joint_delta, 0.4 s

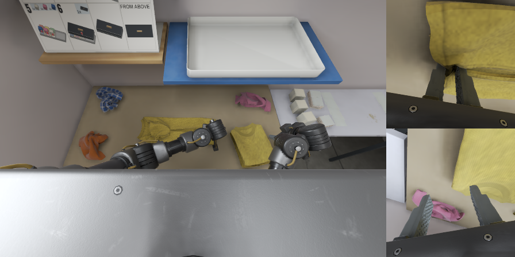R joints -1 -8 25 126 42 -99 -103, 397 -395 889, 47 1 -88, -51 82 -27, 55. L joints 26 -7 -70 72 5 -78 57, 465 -101 776, 43 -2 -90, 15 99 5, 16. Torso joints 845. Base. Head 0 64. Camera 111 0 1519, 44 0 -90, 0 -100 0

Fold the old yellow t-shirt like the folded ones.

R501501499499500500501500 L499505500500500504500494 B500500500 E500500
